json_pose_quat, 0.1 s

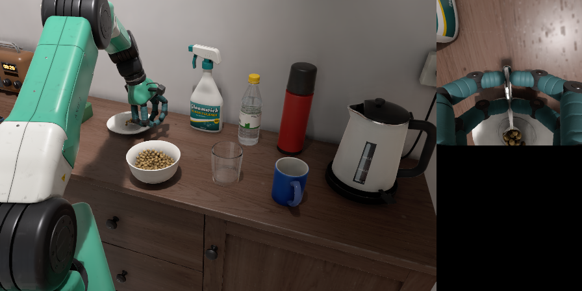R 409 533 44, 29 -6 -95, -79 -58 -21, 4, tips 18 -11 131, 18 8 130, -18 9 130, -18 -9 131. Camera 139 -381 579, 40 74 -54, 89 -45 4
{"arm": {"position": [0.409, 0.533, 0.044], "rotation": [0.043, -0.876, 0.458, -0.145], "gripper": 0.004, "thumb": [0.018, -0.011, 0.131], "index": [0.018, 0.008, 0.130], "middle": [-0.018, 0.009, 0.130], "ring": [-0.018, -0.009, 0.131]}}

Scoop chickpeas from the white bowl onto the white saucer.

{"arm": {"position": [0.410, 0.536, 0.055], "rotation": [0.048, -0.877, 0.429, -0.211], "gripper": 0.000, "thumb": [0.018, -0.007, 0.128], "index": [0.018, 0.002, 0.127], "middle": [-0.018, 0.005, 0.128], "ring": [-0.018, -0.005, 0.128]}}
